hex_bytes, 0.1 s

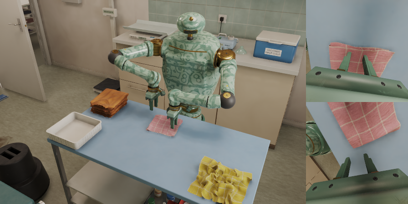R -11 929 1452, 0 100 0, -57 0 -82, 41. L 113 986 1330, 0 100 0, -48 0 -88, 35. Base. Camera 1001, -1 52 85, 100 2 0

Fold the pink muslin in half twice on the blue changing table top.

800800800800800800A12800800800800800800AE8800800800
